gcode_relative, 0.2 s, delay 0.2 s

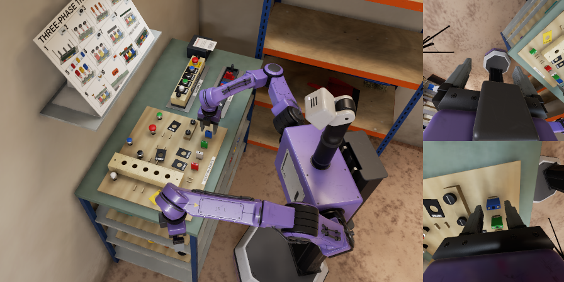R 360 -407 66, 0 0 -100, -88 47 0, 48. L 564 160 320, 0 0 -100, 0 -100 0, 94. Base. Camera 568 611 1397, -13 -58 -81, -98 18 3

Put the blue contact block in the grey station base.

T1 G91 G1 X-0.1 Y-0.2 Z-2.4
